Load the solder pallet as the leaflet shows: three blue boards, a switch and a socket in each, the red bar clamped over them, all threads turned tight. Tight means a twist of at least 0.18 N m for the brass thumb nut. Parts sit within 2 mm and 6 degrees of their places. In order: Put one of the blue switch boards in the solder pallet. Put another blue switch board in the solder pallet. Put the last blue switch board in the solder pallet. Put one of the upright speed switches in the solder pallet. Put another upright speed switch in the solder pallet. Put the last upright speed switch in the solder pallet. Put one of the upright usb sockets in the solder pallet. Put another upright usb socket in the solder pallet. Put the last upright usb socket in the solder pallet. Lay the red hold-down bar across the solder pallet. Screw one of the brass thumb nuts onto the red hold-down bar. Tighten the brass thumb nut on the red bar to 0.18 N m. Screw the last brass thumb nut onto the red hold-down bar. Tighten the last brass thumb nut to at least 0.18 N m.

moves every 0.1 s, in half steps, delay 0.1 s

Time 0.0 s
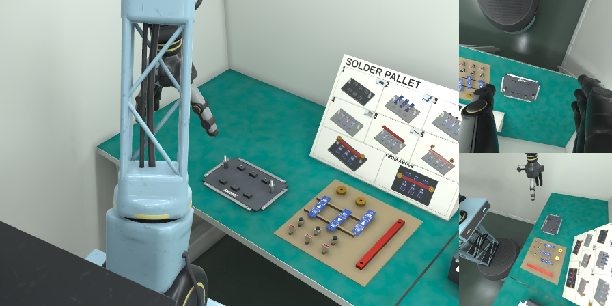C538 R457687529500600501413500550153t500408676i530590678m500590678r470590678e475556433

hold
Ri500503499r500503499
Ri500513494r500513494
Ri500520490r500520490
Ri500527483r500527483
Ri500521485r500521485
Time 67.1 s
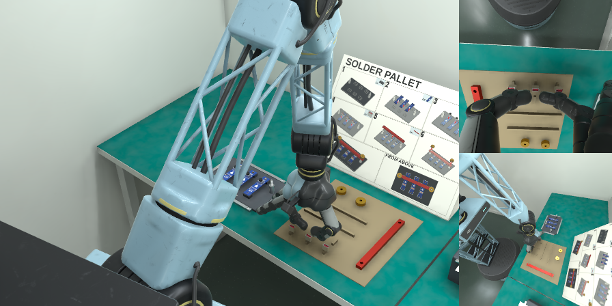C538 R531747493500600500427500568012t500481658i530625657m500516660r470624657e517575443

hold
hold
R500502500
R498506500
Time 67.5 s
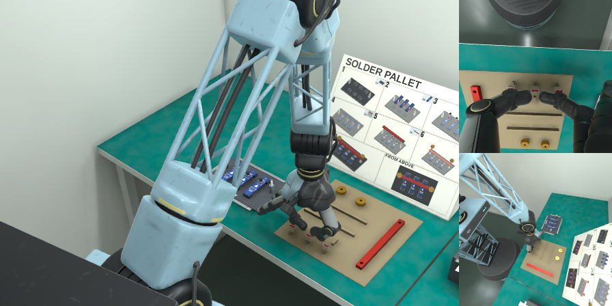C538 R531747493500600500427500568012t500481658i530625657m500516660r470624657e517575443

R498510498500498500500
R498512498
R500512498
R500512500
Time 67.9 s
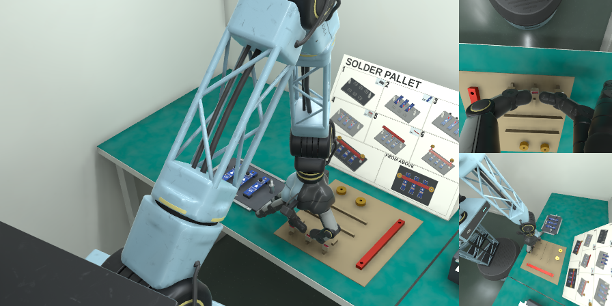C538 R531749493500600500426500567012t500481658i530625657m500516660r470624657e517576444

R500512500
R500508500
hold
hold
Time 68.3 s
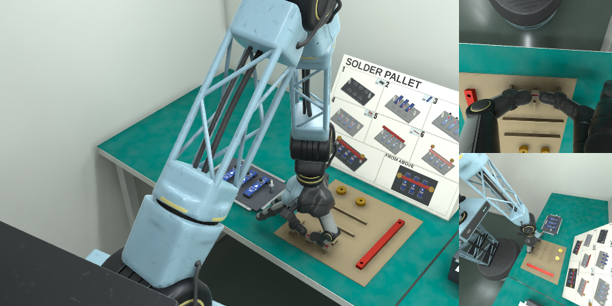C538 R531751493500600500426500567012t500481658i530625657m500516660r470624657e518578446

Rt500501500m500499500
Rt500505500m500495500
hold
R500500500t500505500m500494500
Rt500501498m500497498r500500501
Rt500501498i500497503m500496497r500496504
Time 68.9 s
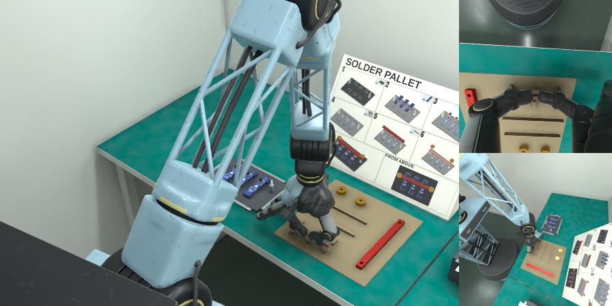C538 R531751493500600500426500567007t500484659i530625657m500514661r470624657e518578446

Ri500494505r500493506
Rt500502498i500493506r500493506
Ri500495504r500492506
Rr500493505
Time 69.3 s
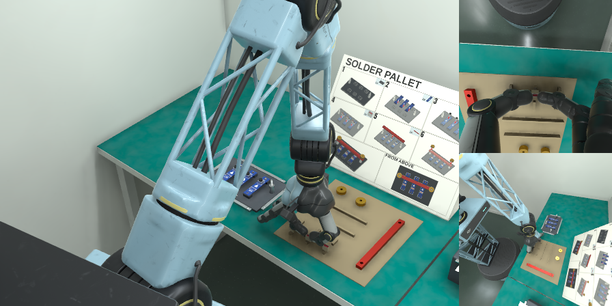C538 R531751493500600500426500567007t500483658i530617663m500513660r470619662e518578446

hold
Ri500501499r500495503
Rr500495503
R500496500
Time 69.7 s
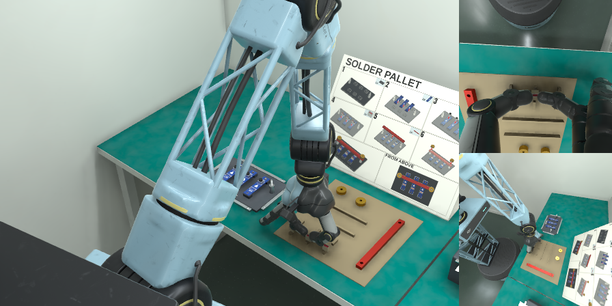C538 R531751493500600500426500567007t500483658i530612667m500513660r470611668e518578446

R498490504
R491480511
R478468528
R455446559
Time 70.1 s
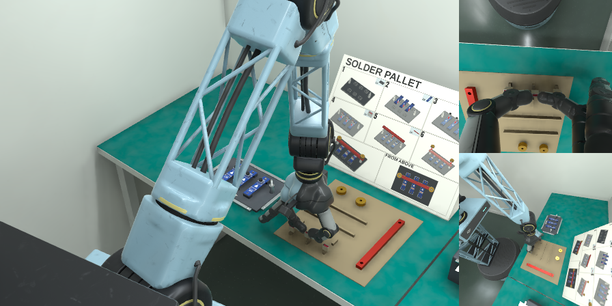C538 R529749495500600500426500567007t500483658i530611668m500513660r470608669e517577445

R435434587
R422446604
R417472610
R415492612
